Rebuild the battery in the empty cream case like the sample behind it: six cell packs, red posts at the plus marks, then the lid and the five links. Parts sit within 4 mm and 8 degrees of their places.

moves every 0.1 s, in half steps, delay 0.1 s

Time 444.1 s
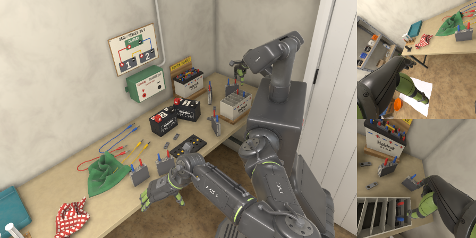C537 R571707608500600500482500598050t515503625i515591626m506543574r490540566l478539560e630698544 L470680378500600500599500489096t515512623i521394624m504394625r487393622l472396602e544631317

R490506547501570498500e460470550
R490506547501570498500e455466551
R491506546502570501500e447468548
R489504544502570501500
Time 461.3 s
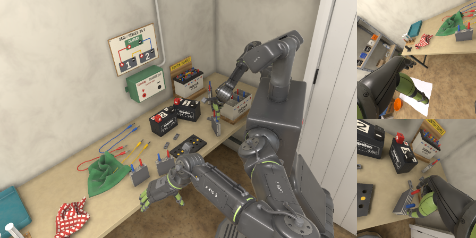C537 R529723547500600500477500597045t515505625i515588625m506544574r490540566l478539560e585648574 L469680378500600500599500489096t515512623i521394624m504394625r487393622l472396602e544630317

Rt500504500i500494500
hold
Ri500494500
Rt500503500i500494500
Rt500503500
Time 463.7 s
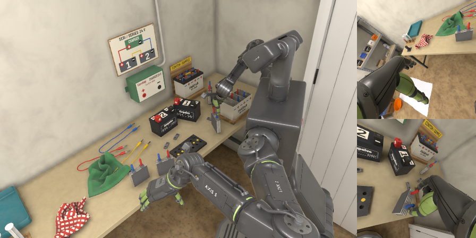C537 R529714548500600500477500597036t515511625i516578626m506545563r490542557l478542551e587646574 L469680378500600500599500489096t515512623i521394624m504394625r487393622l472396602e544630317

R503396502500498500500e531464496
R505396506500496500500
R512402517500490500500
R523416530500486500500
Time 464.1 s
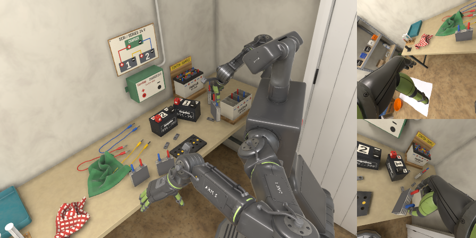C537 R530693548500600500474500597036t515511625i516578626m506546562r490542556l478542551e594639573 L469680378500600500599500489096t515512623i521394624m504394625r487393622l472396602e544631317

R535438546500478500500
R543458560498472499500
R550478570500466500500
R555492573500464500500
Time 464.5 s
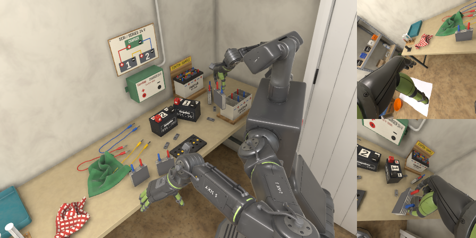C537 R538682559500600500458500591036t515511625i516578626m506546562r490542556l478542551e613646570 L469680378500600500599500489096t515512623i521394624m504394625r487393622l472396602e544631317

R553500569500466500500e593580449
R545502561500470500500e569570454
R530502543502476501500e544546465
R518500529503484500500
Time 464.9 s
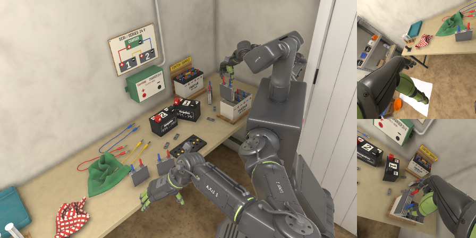C537 R549683574500600499438500578036t515511625i516578626m506546562r490542556l478542551e633663560 L470680378500600500599500489096t515512623i521394624m504394625r487393622l472396602e544631317

R511498516501490498500
R505496506
hold
Rt503527496r500501499
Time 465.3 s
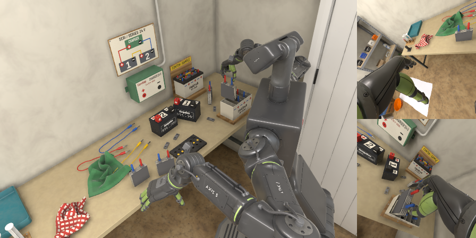C537 R551684577500600500433500574036t515511625i516578626m506546562r490542556l478542551e637666557 L469680378500600500599500489096t515512623i521394624m504394625r487393622l472396602e544631317

R498494499
hold
hold
hold
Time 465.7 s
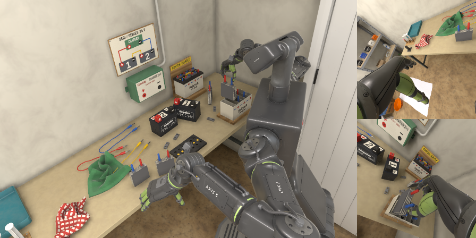C537 R551684577500600500433500574036t516511625i516578626m506546562r490543556l478542551e637666557 L469680378500600500599500489096t515512623i521394624m504394625r487393622l472396602e544631317

hold
R498494496
hold
hold
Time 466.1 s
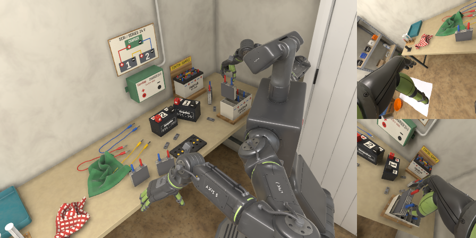C537 R551684577500600500433500574036t516511625i516578626m506546562r490543556l478542551e637666557 L469680378500600500599500489096t515512623i521394624m504394625r487393622l472396602e544631317

R498494499
hold
R500496500
R500502500
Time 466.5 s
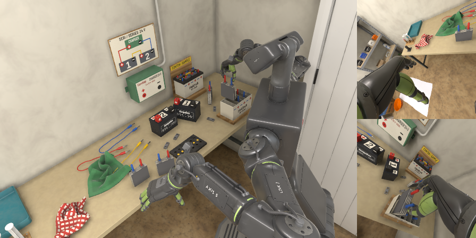C537 R551684577500600500433500574036t516511625i516578626m506546562r490543556l478542551e637666557 L469680378500600500599500489096t515512623i521394624m504394625r487393622l472396602e544631317

R501512498
R501522498
R500530500
R498532499500502500500
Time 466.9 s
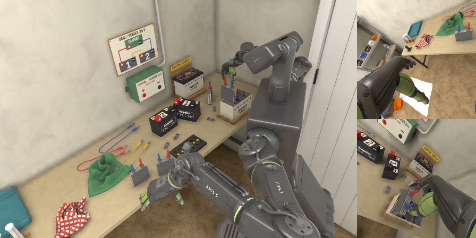C537 R551688577500600500433500575036t516511625i516578626m506546562r490543556l478542551e638667556 L469680378500600500599500489096t515512623i521394624m504394625r487393622l472396602e544631317

R500526497e509512492
R500516497
R498506499
R498500499
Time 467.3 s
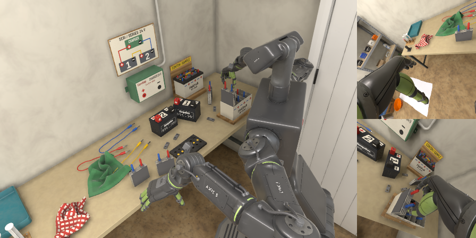C537 R551694577500600500434500575036t516511625i516578626m506546562r490543556l478542551e640669554 L470680378500600500599500489096t515512623i521394624m504394625r487393622l472396602e544631317

hold
hold
hold
R500506500
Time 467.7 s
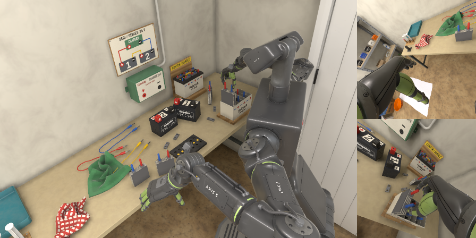C537 R551695577500600500434500575036t516511625i516578626m506546562r490543556l478542551e640669554 L469680378500600500599500489096t515512623i521394624m504394625r487393622l472396602e544631317

R500520500
R500544497
R500564497e514508485
R500578497e514510485
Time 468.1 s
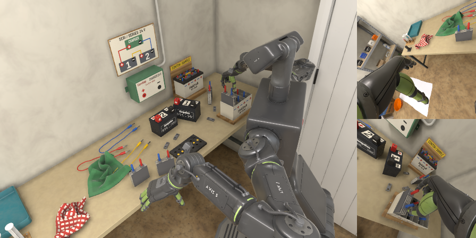C537 R551702577500600500434500575036t516511625i516578626m506546562r490543556l478542551e642669552 L469680378500600500599500489096t515512623i521394624m504394625r487393622l472396602e544631317

R498578499e511510488
R500566497e506502495
R500548497e502490501
R498528499e501484506
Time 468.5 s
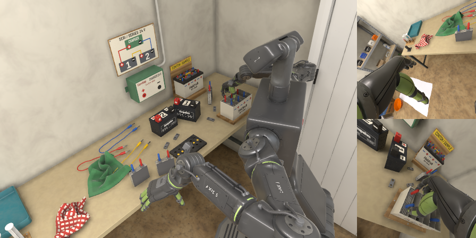C537 R551719577500600500434500575036t516511625i516578626m506546562r490543556l478542551e644670550 L470680378500600500599500489096t515512623i521394624m504394625r487393622l472396602e544631317

R498508499e499488504
R498500499e500492503
Re502496501
hold
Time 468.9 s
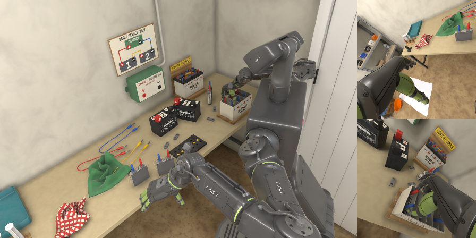C537 R551722577500600500434500575036t516511625i516578626m506546562r490543556l478542551e644668551 L470680378500600500599500489096t515512623i521394624m504394625r487393622l472396602e544631317

hold
R500500500t501514499i500487498
R500500500500500500500t499500500i500499500e500488503
R500498500t500498500i500502500e501480506
R498496499t500496500i501504500e498484506
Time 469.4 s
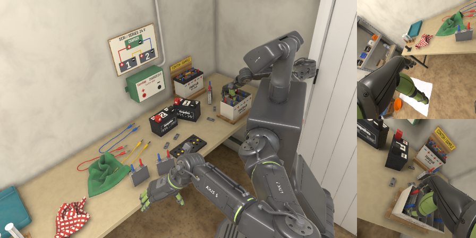C537 R551722577500600500434500575038t515509625i516579626m506546562r490543556l478542551e644667551 L470680378500600500599500489096t515512623i521394624m504394625r487393622l472396602e544631317

R498496499t500491500i500511500m500499503r500499502l500499501
R500496500i500512500m500498507r500498506l501497503
R500492500t499497500i499507500m500498507r500499504l501498506
R497486500m500499507l500499503
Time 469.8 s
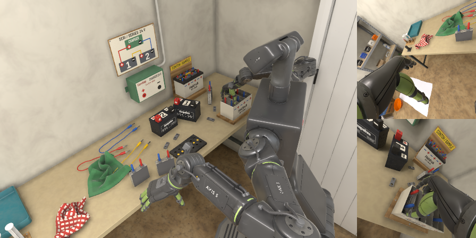C537 R551721577500600500434500575051t515501625i516591626m506544568r490541559l478540553e644665552 L470680378500600500599500489096t515512623i521394624m504394625r487393622l472396602e544631317

R497474500m500500505r500499505l500500502
R499464502r500499505l500500502
R497456508500504500500r500499505
R490454517500508500500m500500501r500500502
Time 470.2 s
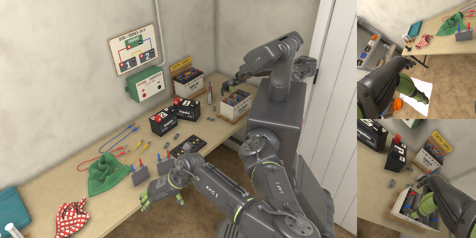C537 R551715577500600500434500575050t514502625i515591626m506543573r490540565l478540557e644664551 L470680378500600500599500489096t515512623i521394624m504394625r487393622l472396602e544631317

R481460536500516500500l501500502
R474472555500526500500
R463486577500536500500
R455498594501544498500
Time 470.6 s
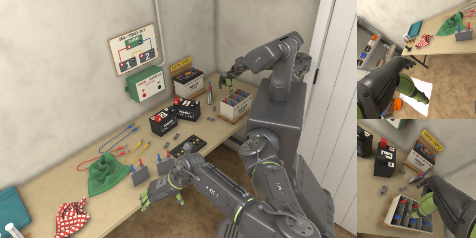C537 R547707586499600500446500584050t514502625i515591626m506543574r490540566l479540559e639662556 L470680378500600500599500489096t515512623i521394624m504394625r487393622l472396602e544631317

R451506606501552498500
R450510610501554498500
R451512609503554500500
R453510603503550500500
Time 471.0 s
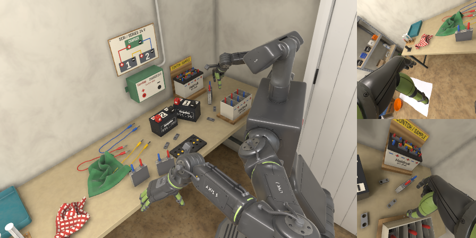C537 R537709609500600499481501598050t514502625i515591626m506543574r490540566l479540559e619652568 L469680378500600500599500489096t515512623i521394624m504394625r487393622l472396602e544631317

R460508587503544500500
R469506569502534501500
R480506547502524501500
R488502529501516498500
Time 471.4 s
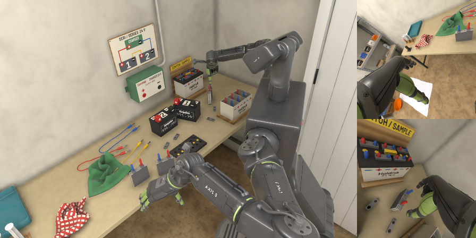C537 R528711626500600499511501599050t514502625i515591626m506543574r490540566l479540559e598646573 L469680378500600500599500489096t515512623i521394624m504394625r487393622l472396602e544631317

R495500514
hold
R503498500502500501500
hold
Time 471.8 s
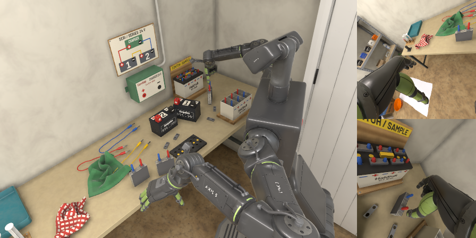C537 R527712629500600500516500599050t514502625i515591626m506543574r490540566l479540559e592646574 L469680378500600500599500489096t515512623i521394624m504394625r487393622l472396602e544631317

hold
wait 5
R502504497t501502500i500497500
R504510495500498500500
R504522495
